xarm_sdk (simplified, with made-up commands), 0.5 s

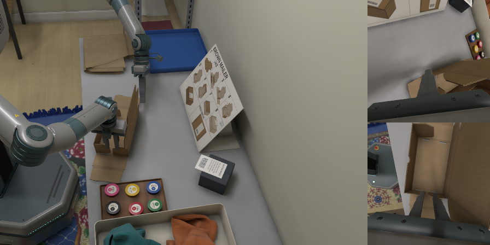R 564 -134 847, 2 12 -99, 100 -1 2, 28. L 644 145 853, 12 -51 -86, -7 -86 50, 0. Base. Camera 838 -1083 2092, 0 67 -74, 99 9 9
right.set_servo_cartesian([563.7, -133.8, 847.4, 179.0, -7.1, 89.8])
right.set_gripper_position(185)
left.set_servo_cartesian([644.1, 144.9, 853.4, 149.7, -7.9, -0.3])
left.set_gripper_position(0)
base.move(0.0, 0.0, 0.0)

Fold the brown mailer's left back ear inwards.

right.set_servo_cartesian([561.9, -134.8, 831.9, 179.9, -5.9, 90.3])
right.set_gripper_position(206)
left.set_servo_cartesian([601.9, 117.2, 826.9, 150.7, -10.2, -0.5])
